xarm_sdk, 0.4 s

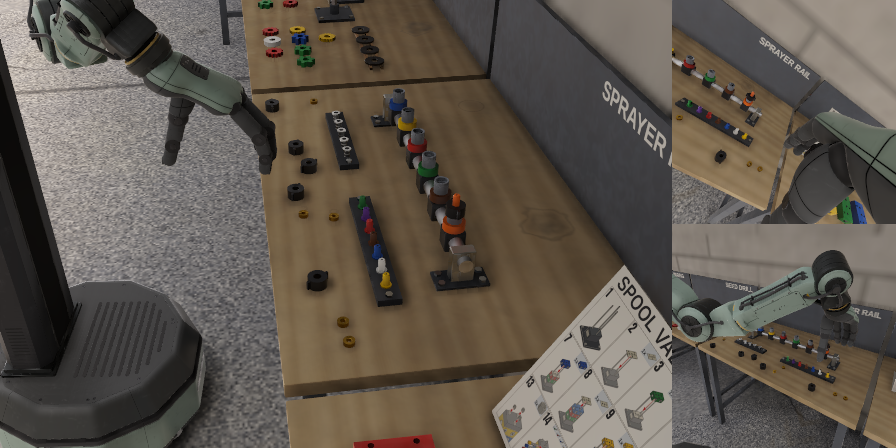R 491 -561 1142, 0 0 -100, 100 0 0, 115, tips 19 -13 148, 27 125 149, 5 126 150, -16 126 145. Base. Camera 641 -1508 1685, 2 82 -58, 100 -3 -1
arm.set_servo_cartesian([490.9, -560.8, 1141.7, 179.9, 0.0, 90.0])
arm.set_gripper_position(850)
arm.move_thumb(19.3, -12.8, 147.5)
arm.move_index(27.3, 125.1, 149.1)
arm.move_middle(5.1, 125.7, 149.9)
arm.move_ring(-16.3, 126.1, 145.5)
base.move(0.0, 0.0, 0.0)

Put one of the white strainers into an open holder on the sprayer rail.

arm.set_servo_cartesian([490.8, -560.8, 1141.8, 180.0, 0.0, 90.0])
arm.move_thumb(19.3, -12.8, 147.6)
base.move(93.5, 0.0, 0.0)
